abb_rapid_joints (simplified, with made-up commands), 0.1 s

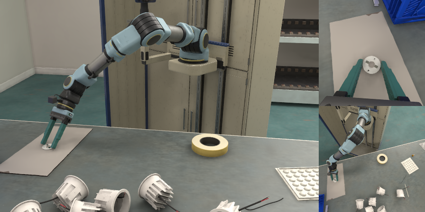R joints 71 72 -46 87 118 45 77, 98 -867 779, 15 -62 -77, -97 -23 0, 46. Torso joints 670. Camera 1192 -1329 1370, -68 64 -37, 69 73 0
MoveAbsJ [71.3,72.4,-45.6,86.6,117.9,44.7,77.3], v10, fine, tool0;
g_MoveTo 45.8;
Set_torso [669.7];

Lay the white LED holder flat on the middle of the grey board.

MoveAbsJ [71.3,72.3,-45.6,86.5,117.1,44.5,77.9], v10, fine, tool0;
g_MoveTo 60.8;
